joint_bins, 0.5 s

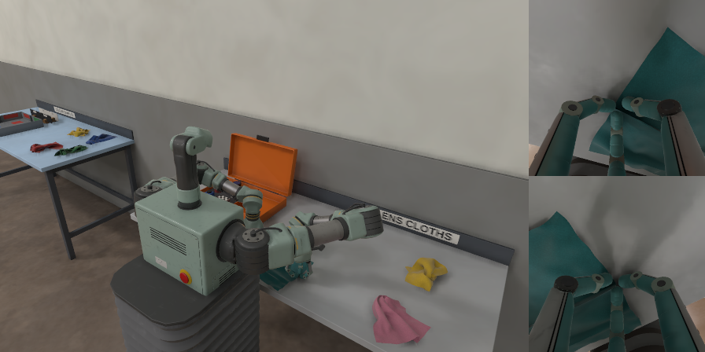R joints 94 36 -121 120 -124 77 43, 401 -170 11, 0 -2 -100, -93 -37 1, 10, tips 0 -16 142, 10 6 140, -10 6 140. L joints 83 26 -104 108 -130 92 18, 443 95 11, 1 3 -100, 79 -62 -1, 11, tips 0 17 142, 9 -6 139, -10 -6 140. Torso joints 368. Base. Camera -569 -685 966, 74 52 -43, 58 -81 1

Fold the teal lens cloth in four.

125 125 126 126 126 125 131 0 128 130 129 127 128 130 128 128 131 125 126 127 126 126 126 130 0 128 126 129 128 128 131 127 128 131 133 128 128 128
